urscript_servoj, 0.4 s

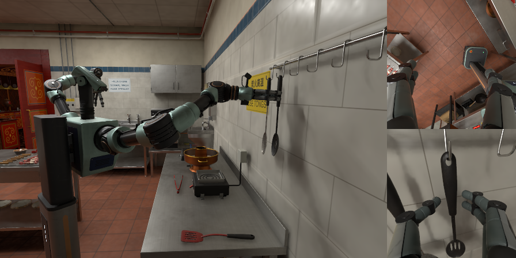R joints 24 103 93 -149 65 -27, 483 -761 633, 54 -84 -7, -84 -54 -2, 40, tips 0 -29 145, 12 27 146, -12 28 146. L joints 16 137 84 -44 110 -94, 323 496 567, 0 0 -100, 0 -100 0, 126, tips 0 75 145, 12 -74 147, -12 -74 147. Torso joints 690. Camera -357 -1069 628, 74 66 -15, 67 -75 0
servoj([0.4241, 1.7976, 1.6216, -2.6008, 1.1329, -0.4794]) # right
rq_move(175) # right
set_thumb([0.000, -0.029, 0.145]) # right
set_index([0.012, 0.027, 0.146]) # right
set_middle([-0.012, 0.028, 0.146]) # right
servoj([0.2768, 2.3942, 1.4732, -0.7690, 1.9192, -1.6408]) # left
rq_move(0) # left
set_thumb([0.000, 0.075, 0.145]) # left
set_index([0.012, -0.074, 0.147]) # left
set_middle([-0.012, -0.074, 0.147]) # left
set_torso([0.690])

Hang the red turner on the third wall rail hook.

servoj([0.5017, 1.7458, 1.7844, -2.4949, 1.4488, -0.5454]) # right
rq_move(174) # right
set_thumb([0.000, -0.030, 0.145]) # right
set_index([0.012, 0.028, 0.146]) # right
set_middle([-0.012, 0.027, 0.146]) # right
servoj([0.2728, 2.3976, 1.4727, -0.7660, 1.9165, -1.6410]) # left
